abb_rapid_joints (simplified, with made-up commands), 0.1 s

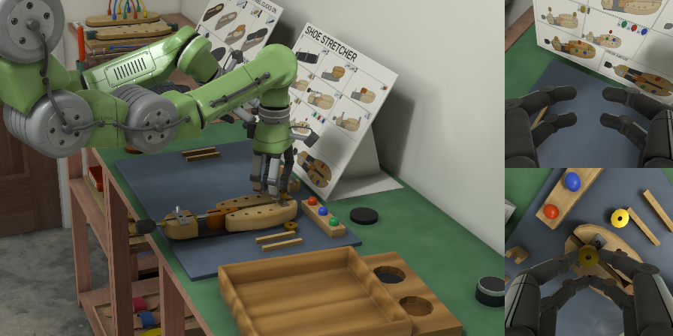R joints -18 15 49 37 136 126 -69, 573 -41 69, 0 0 -100, -74 -68 0, 21, tips 18 -19 146, 18 18 146, -18 7 143, -18 -6 142. L joints -14 -20 64 67 128 92 -81, 608 168 138, 61 26 -75, 40 -92 0, 28, tips 18 22 130, 18 -21 130, -18 -22 131, -18 22 131. Torso joints 740. Base. Camera -99 -1367 816, 39 82 -43, 91 -42 2
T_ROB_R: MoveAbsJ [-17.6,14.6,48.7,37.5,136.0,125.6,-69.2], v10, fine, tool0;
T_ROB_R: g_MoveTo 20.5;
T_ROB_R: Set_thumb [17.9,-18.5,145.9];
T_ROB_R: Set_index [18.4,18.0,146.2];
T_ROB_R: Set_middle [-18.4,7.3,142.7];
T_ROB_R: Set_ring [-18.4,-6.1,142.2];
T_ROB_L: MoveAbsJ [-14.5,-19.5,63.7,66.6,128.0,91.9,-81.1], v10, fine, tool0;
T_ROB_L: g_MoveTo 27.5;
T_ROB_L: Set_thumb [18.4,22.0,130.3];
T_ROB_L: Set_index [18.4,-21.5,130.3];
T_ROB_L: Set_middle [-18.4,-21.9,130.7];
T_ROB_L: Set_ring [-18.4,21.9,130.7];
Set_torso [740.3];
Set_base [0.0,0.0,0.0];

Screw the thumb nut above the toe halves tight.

T_ROB_R: MoveAbsJ [-17.8,18.6,42.5,40.3,135.3,126.6,-40.8], v300, fine, tool0;
T_ROB_R: g_MoveTo 5.9;
T_ROB_R: Set_thumb [18.0,-8.1,142.0];
T_ROB_R: Set_index [18.4,3.2,141.0];
T_ROB_R: Set_middle [-18.4,4.4,141.2];
T_ROB_R: Set_ring [-18.4,-3.6,141.0];
T_ROB_L: g_MoveTo 27.6;
T_ROB_L: Set_index [18.4,-21.7,130.4];
T_ROB_L: Set_middle [-18.4,-22.2,130.8];
T_ROB_L: Set_ring [-18.4,21.5,130.8];
